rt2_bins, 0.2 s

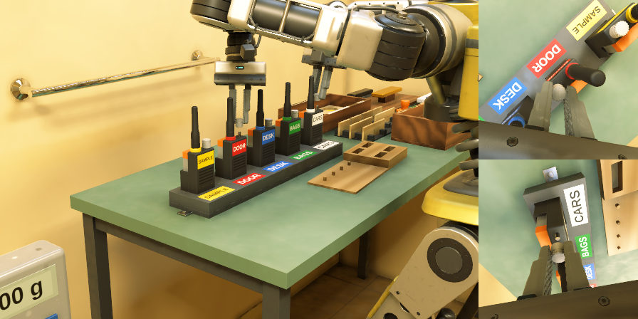R 447 -158 961, -1 29 -96, -100 -3 0, 15. L 427 170 961, -17 23 -96, 79 61 1, 15. Base. Camera -425 1123 1276, 63 -71 -31, -75 -67 0

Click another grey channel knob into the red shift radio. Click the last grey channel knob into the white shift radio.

0 128 127 120 128 128 128 254 127 128 120 128 128 128 255 128 128 128
